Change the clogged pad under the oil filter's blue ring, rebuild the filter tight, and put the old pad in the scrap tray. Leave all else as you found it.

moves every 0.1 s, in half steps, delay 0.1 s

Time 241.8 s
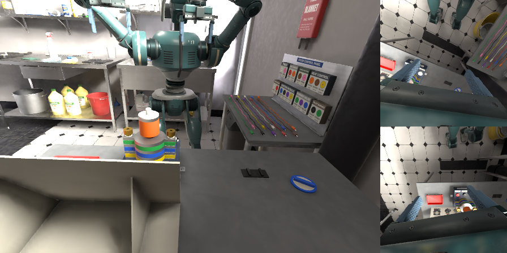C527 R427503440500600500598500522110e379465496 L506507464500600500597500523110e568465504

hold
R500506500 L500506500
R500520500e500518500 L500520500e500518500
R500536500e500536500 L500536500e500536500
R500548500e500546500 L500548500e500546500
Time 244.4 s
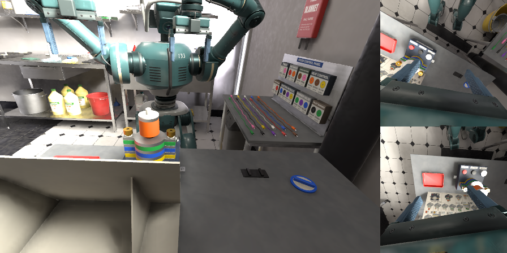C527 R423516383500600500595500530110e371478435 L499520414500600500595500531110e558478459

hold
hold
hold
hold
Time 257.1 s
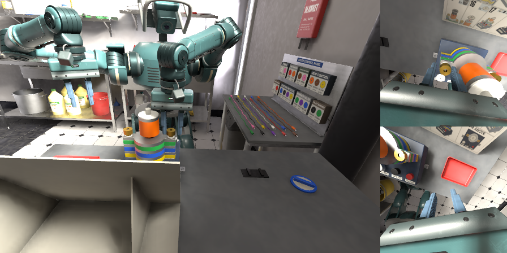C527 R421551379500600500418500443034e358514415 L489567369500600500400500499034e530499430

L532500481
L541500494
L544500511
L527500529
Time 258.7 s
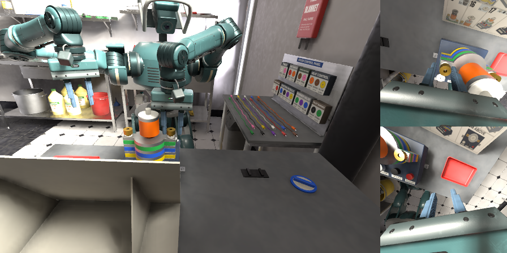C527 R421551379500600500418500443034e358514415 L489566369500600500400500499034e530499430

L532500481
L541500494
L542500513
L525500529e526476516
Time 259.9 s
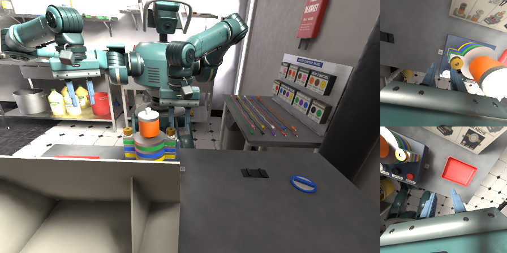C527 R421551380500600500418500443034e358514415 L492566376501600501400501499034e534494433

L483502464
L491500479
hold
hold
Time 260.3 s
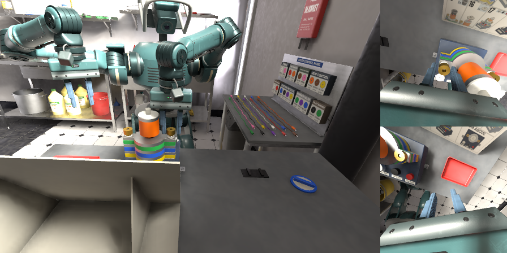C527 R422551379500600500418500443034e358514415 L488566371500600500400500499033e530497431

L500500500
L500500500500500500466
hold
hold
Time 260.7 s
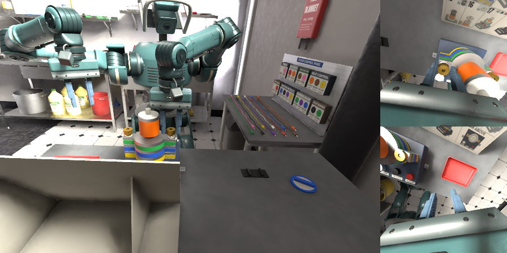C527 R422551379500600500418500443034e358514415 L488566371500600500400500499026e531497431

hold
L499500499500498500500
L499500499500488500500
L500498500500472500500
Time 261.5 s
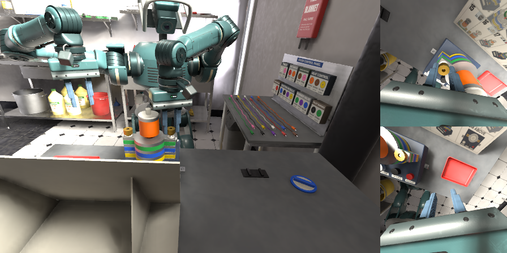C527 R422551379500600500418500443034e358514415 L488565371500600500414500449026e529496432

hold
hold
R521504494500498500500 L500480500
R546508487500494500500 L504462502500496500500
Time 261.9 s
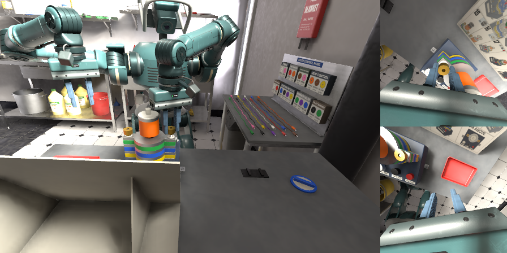C527 R423551379500600500418500442034e359513414 L488564371500600500414500449026e529495432

R577512477499490501500 L525470518500468500500
R601518470500488500500e578468443 L550496538500438500500
R614520467500488500500e592470440 L569528553500412500500
R611520467500488500500e595478446 L577552559500402500500e573476533
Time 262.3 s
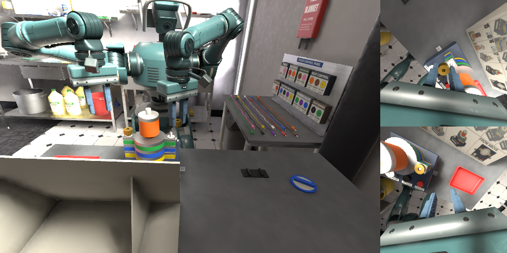C527 R442555373499600501423500436034e374507403 L497562377500600499440500420026e536487438

R586516474499490499500 L568574552501412501500e577508518
R560510482499492499500 L555584541501430501500e569528503
R530504491 L535592528501454499500e550544489
L518592516501474499500e530552477
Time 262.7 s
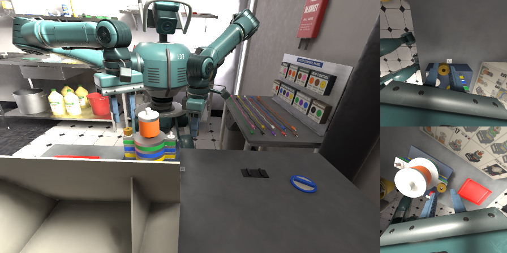C527 R456557370499600500427500432034e386506397 L509582387500600500489500401026e550492440

L505596506500488500500e519562471
L503594500e514564471
L500584500e504554475
R500500500 L500568500e502548479
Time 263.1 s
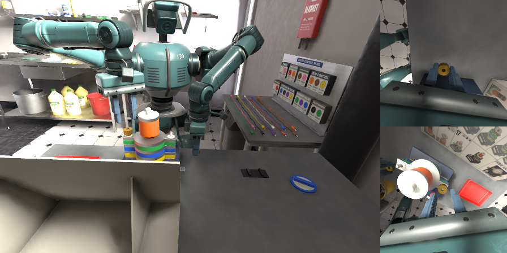C527 R456557370500600500427500432034e386506397 L509599387500600500492500400026e553504434

L500550500e506542486
L501532499e509534492
L500516500
hold
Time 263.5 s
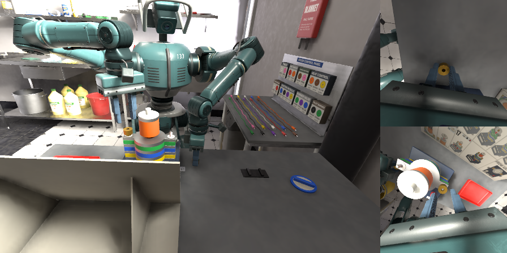C527 R456557370500600500427500432034e386506397 L509606387500600500493500400026e555511432

hold
hold
R501510501500498500500 L499504501500500500516
R503520503
R501532504500498500500
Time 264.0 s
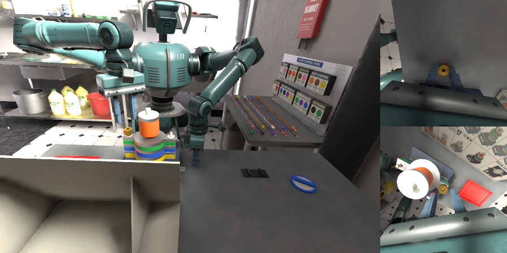C527 R456559370500600500428500431034e386507397 L509606387500600500493500400035e554511432

R500538503
R500538500 L500498500
R499536499
R500522500
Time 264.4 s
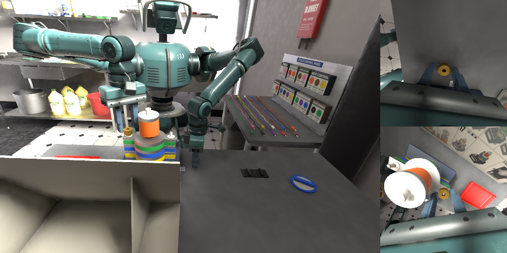C527 R456567370500600500428500431034e385510396 L509606387500600500493500400042e554511432

hold
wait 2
R500500500
R500500500500492500466 L500490500500500500540
R500500500500476500500 L500472500500500500540
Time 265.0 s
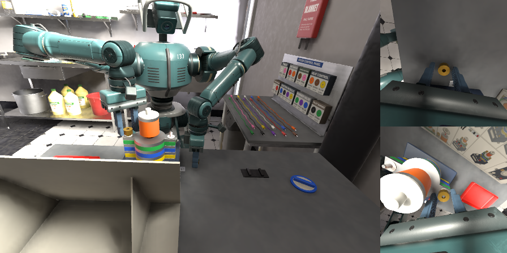C527 R456568370500600500429500429029e385510396 L509606387500600500493500400048e555510432

R500500500500446500500 L499450499500500500540
R500500500500410500500e499506499 L500432497501500501540
R500500500500384500500 L499426484501498518540
R500500500501376501500 L495432466500496550535
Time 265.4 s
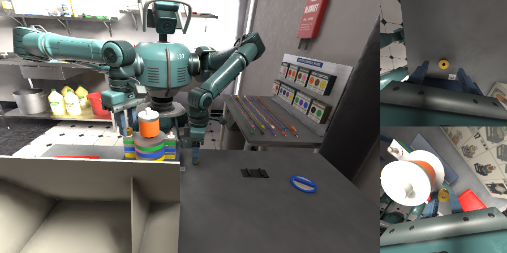C527 R456568370500600500468500405026e385512396 L509595387499600500493500400079e558505435

R500500500501374501500 L491444456502494578500
R500500500501374501500e499508499 L488454461503494593500
R500500500503376500500 L473464468501496598500
R500500500503374500500 L451470469503496599500
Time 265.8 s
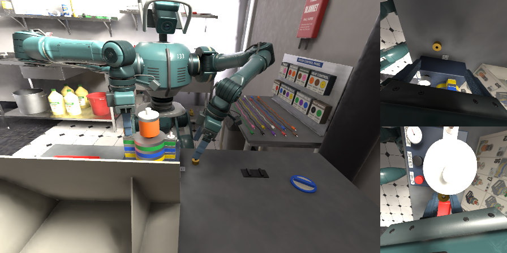C527 R456568370500600500554500416026e385514395 L507584379446584500497498400110e575524442

R499500499503374500500 L430476470503498599500
R499500499501374501500e499506499 L415480468504498601500
R499500499501402501500 L419484472503496591500
R499500499500448500500 L436488478502496569500
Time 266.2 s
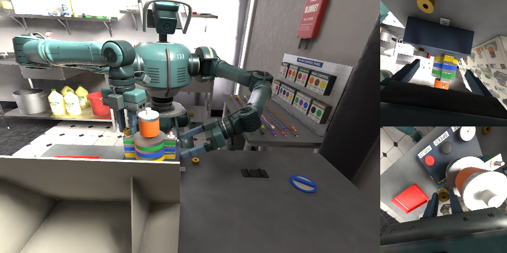C527 R456568370500600500599500488026e385516395 L492579372405530500500499400110e571552441

L459492489503498544500
L482496495502500520500
L494500500500500506500
hold
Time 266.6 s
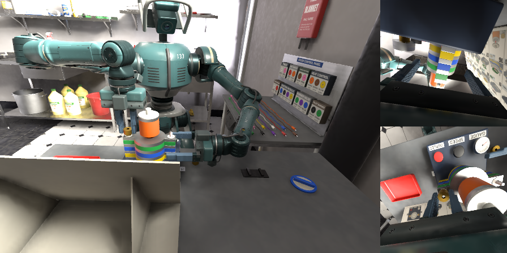C527 R456568370500600500600500501026e385517394 L486577370400504499501500400110e566560440

hold
hold
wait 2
R500500500500500500510
R500500500500500500508
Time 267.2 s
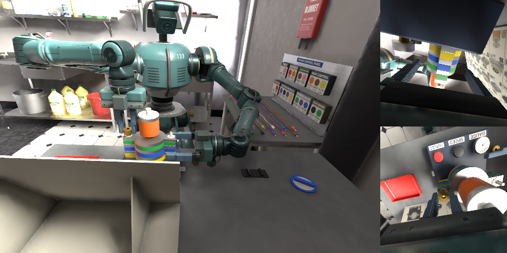C527 R456568370500600500600500501026e385517394 L485577370400504499501500400110e566560440

hold
R500500500
R496500507 L492502500
R488500522 L479506501
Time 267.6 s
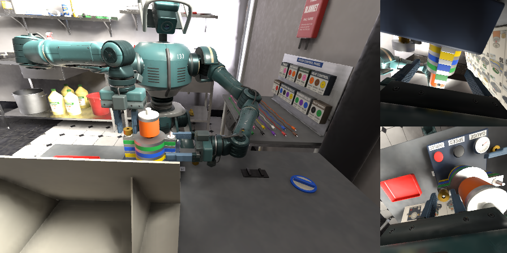C527 R456568371500600500600500502034e384517395 L485577370400504498502500400110e566560440

R479500528 L467508503501502499500
R471500522 L463508505
R463500507 L463506502
R458500493 L462506500
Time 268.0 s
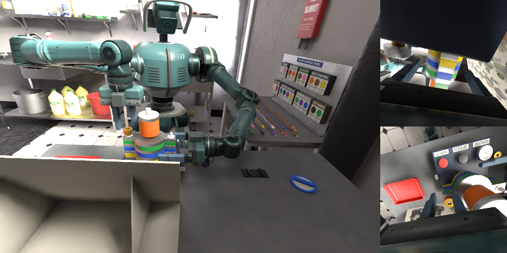C527 R452568376501600501600499502034e379517397 L478579371400504499501500400110e563561438

R468500478 L466504499501500499500
R481500465 L472502499
R494500456 L479500498
R504500455 L486502497
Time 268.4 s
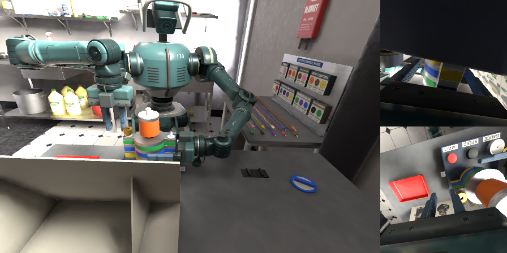C527 R446567371500600501600500502033e377518398 L471579371400505500500501400110e560562437

R517500465 L493500498
R526500475
R539500488 L500500500
R544500506
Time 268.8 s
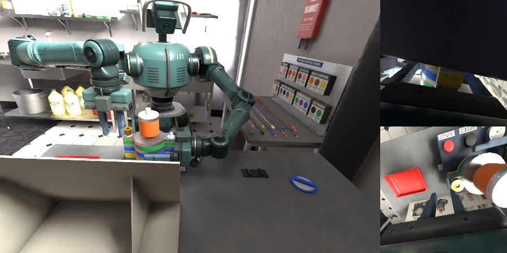C527 R450567365499600500600501501034e381518396 L470579370400505500501501400110e559562436

R535500522
R522500537e507490499
R509500547
R495500541501500501500
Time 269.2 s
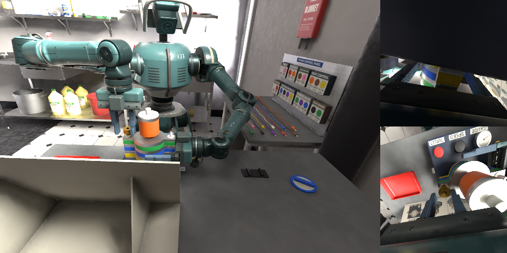C527 R455567370500600499600500501034e384516395 L471579371400505499501501400110e559562436

R486500532
R474500525
R460500513
R455500493
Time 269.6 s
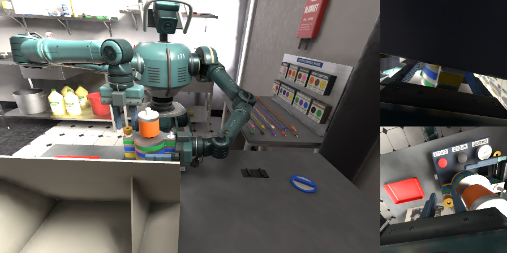C527 R452567376500600500600500502034e379517397 L471579371400505500500501400110e559562437

R467502476
R481502465
R494502453
R506502453
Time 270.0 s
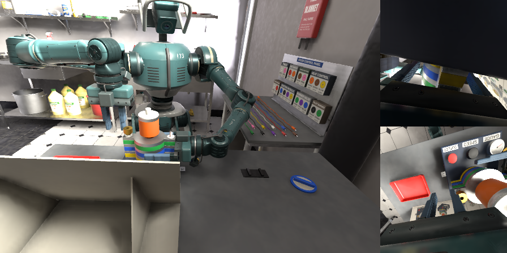C527 R446567371500600501600500501033e377518398 L470579371400505500500501400110e559562436

R515502466
R528502477
R539502488
R542502504
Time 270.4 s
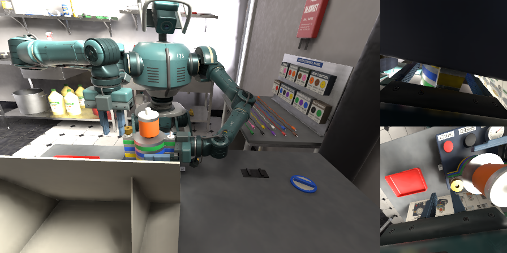C527 R450567365499600500600501500033e382517396 L470579371400505500501501400110e559562436

R533502521
R520502536
R506502544
R495502541e486494508
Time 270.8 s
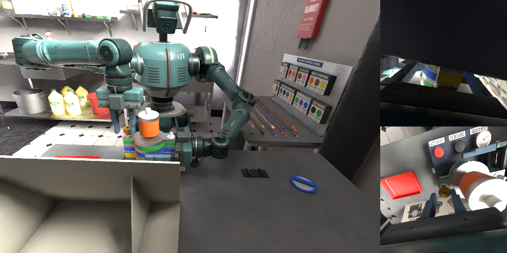C527 R455567370500600499600500501035e384517395 L471579371400505499501501400110e559562436

R485502534
R474500525
R461500512
R456500494
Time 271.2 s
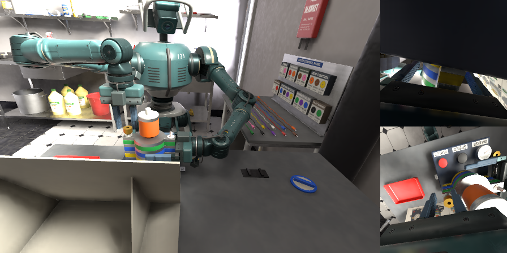C527 R452567376500600500600500502034e379517397 L471579371400505500500501400110e559562437

R467502476
R481502465
R496502457
R505502459
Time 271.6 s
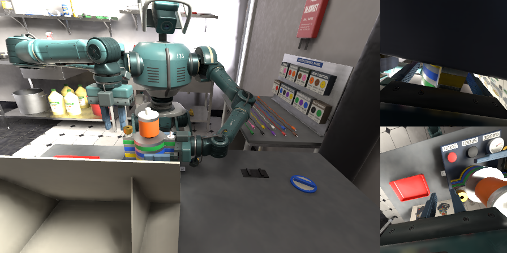C527 R446567371499600500600501501033e377518398 L470579371400505500500501400110e559562436

R515500466
R528500477
R537500490
R539502507
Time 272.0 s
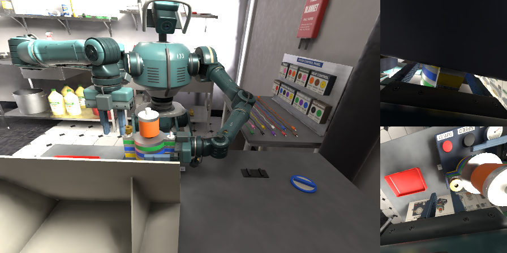C527 R451567365499600500600501501034e382517395 L470579371400505500501501400110e559562436

R531500521
R524500535
R513502532
R507500516
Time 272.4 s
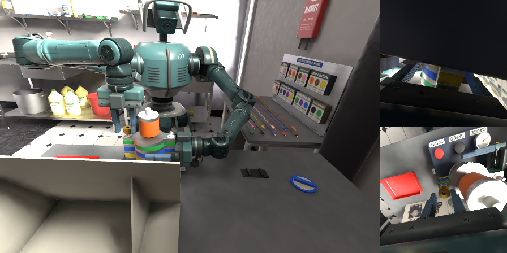C527 R456567370499600500600501501034e385517394 L470579371400505500501501400110e559562436

hold
hold
hold
R500502500500500500466 L500500500500500500460
L500500500500500500460
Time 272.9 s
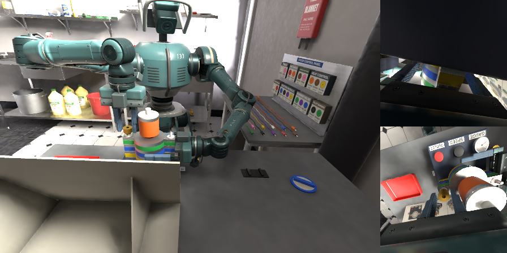C527 R456566370500600500600500501034e385517394 L470579371400505500500501400110e559562436

L500500500500500500460
R500500500 L500500500500500500460
L500500500500500500490
L500500500500500500490
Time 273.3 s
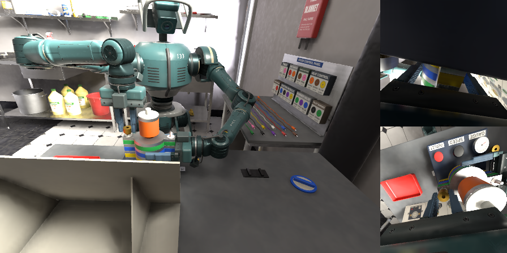C527 R456567370500600500600500501026e385517394 L470579371400505500500501400093e559562436

R500500500500494500500 L500500500500500500490
R500498500500482500500e497494503
R500496500501454499500
R500494500501420499500
R499494499500420500500
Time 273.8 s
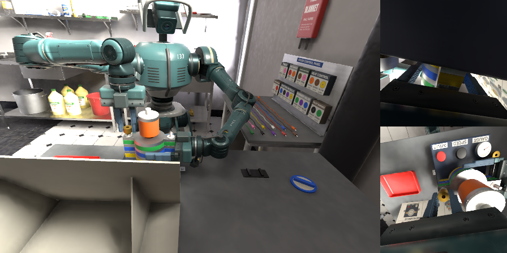C527 R456566370500600500597500523026e385517394 L470579371400505500500501400093e559562436

R499496499499454501500
R500498500500486500500
hold
hold
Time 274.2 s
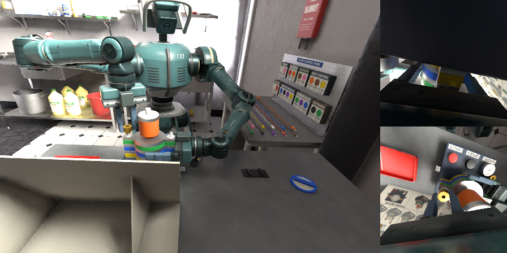C527 R456566370500600500586500551026e385518394 L470579371400505500500501400093e559562436

R500480500 L500496500
R497464503 L497490500
R482476519499496501500
R465506539499490501500e460502519 L494490500
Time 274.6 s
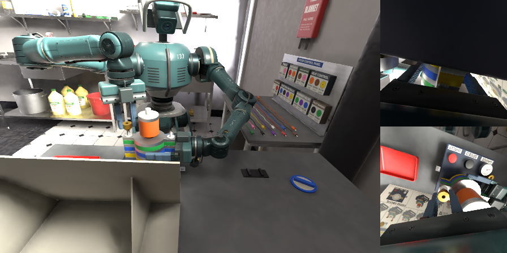C527 R456561371500600500586500551026e384516395 L470579371400505499501501400093e559561436

R450540555500486500500e438516528 L493492498
R442564563503484500500e434530532 L496492496
R439580566501482501500e432538536
R440582565500482500500e432540542 L499494496
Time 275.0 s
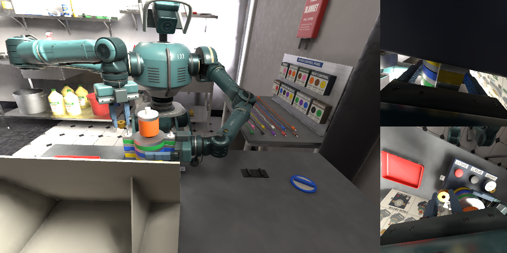C527 R445570382500600500580500560026e370521401 L470579371400505500500501400093e559561436

R447584558500484500500e442536541 L499494499
R458588545501488501500 L501490501
R475592529 L501482501
R487590515500496500500 L500472503
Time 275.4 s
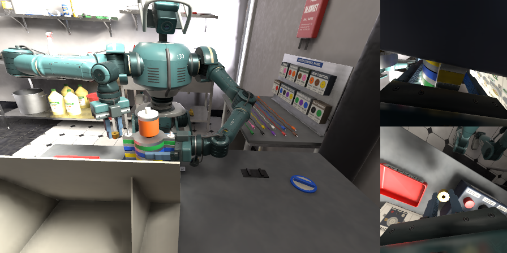C527 R435589393499600500573500568026e361529408 L470578371400505499501501400093e560561436

R494576505 L499464501
R499564501 L500458500
R500546500 L500460500
R500530500 L500468500
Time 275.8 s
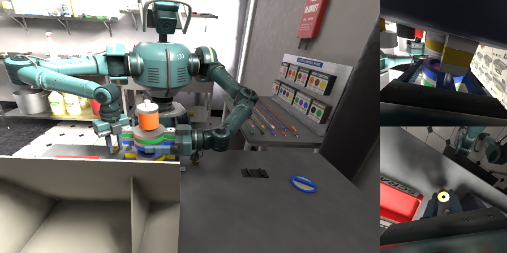C527 R434605394499600500573500569026e362534408 L470570371400505500501501400093e562557436

R500514500 L499482499
L497490497
L497498497500500503500
hold
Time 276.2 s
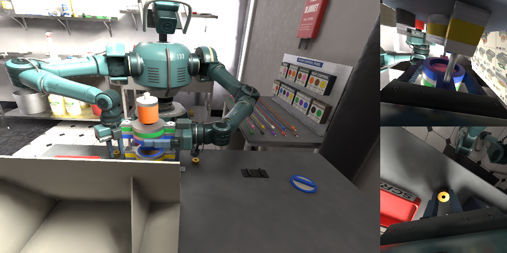C527 R434606394500600500573500569026e362535407 L470568370400505500501501400093e562556436

hold
R500506500500500500510
R500506500500500500508
hold
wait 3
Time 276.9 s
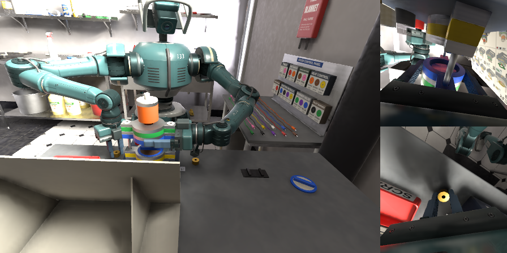C527 R434606394500600500573500569031e362535407 L470568370400505500500501400093e562556436

hold
R500498500
hold
L500496500
L501488501
L501476501
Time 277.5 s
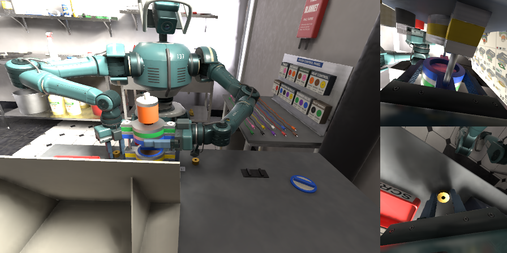C527 R434607394500600500573500569034e362535407 L470568371400505500501501400093e562556436

L501464501
L501458501
L507458507
L518464519
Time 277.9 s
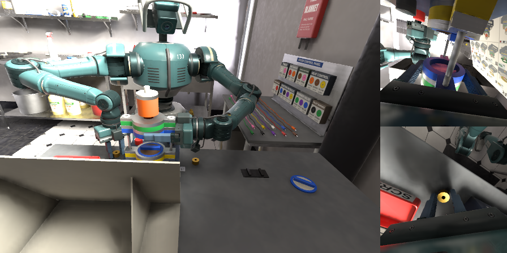C527 R434607394500600500573500569034e362535407 L470561371400505499501501400093e564552436

L532476531
L541486541
R500488500 L545496545
R500466500500502500500 L545498548
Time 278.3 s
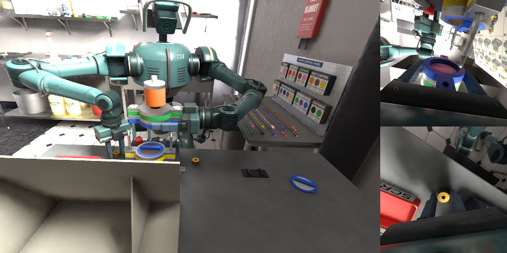C527 R434607394500600500573500569034e362535407 L477557377400505499501501400093e574551443

R506440500500508500500 L545498548
R514422500500520500500e504468496 L545496548
R527412497500542500500e519462485 L547498547e542492548
R544406494500570500500e536458471 L548496548
